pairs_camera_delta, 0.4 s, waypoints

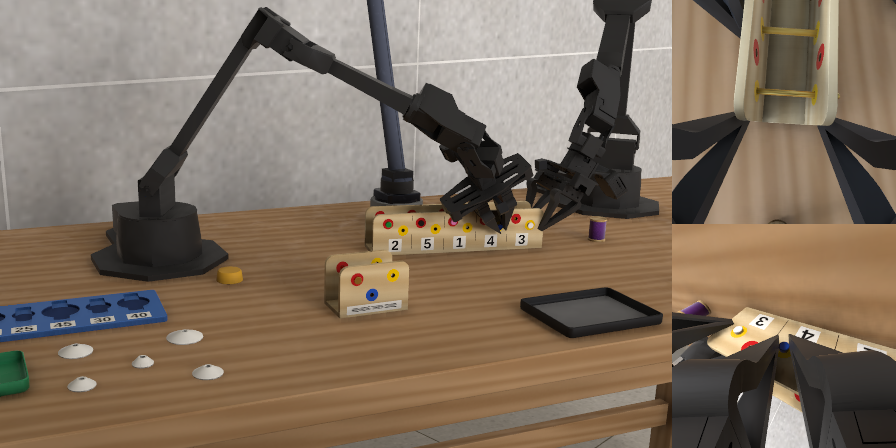R 275 1 1376, 35 65 68, -86 50 -4, 9. L 352 -6 1431, -49 87 12, -20 -25 95, 60. Camera 404, 1 -97 -26

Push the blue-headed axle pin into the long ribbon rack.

R: position x=+0 y=+0 z=+2 rotation rx=+0.0 ry=+0.6 rz=+0.2 grip=-9 | L: position x=+0 y=+0 z=+0 rotation rx=+0.0 ry=-0.1 rz=-0.1 grip=-10
